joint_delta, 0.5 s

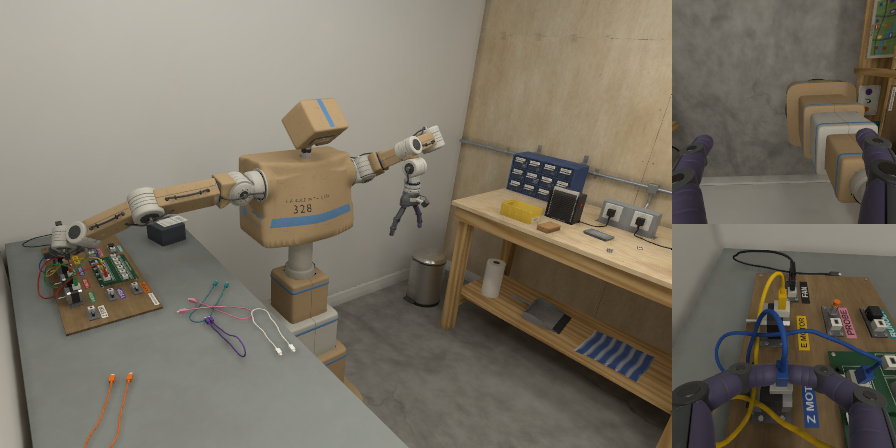R joints -9 91 -120 44 -20 47 -14, -303 -776 81, -80 4 -60, 3 100 1, 4, tips 0 -12 129, 0 9 130. L joints 131 40 -104 124 -84 32 -98, 313 263 195, 0 0 -100, 0 -100 0, 126, tips 0 75 146, 0 -74 147. Torso joints 533. Base. Camera 1316 -889 814, -72 58 -38, 61 79 6

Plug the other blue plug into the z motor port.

R472496449507661507618496t500515490i500475479 L501499501500500501501500 B500500500
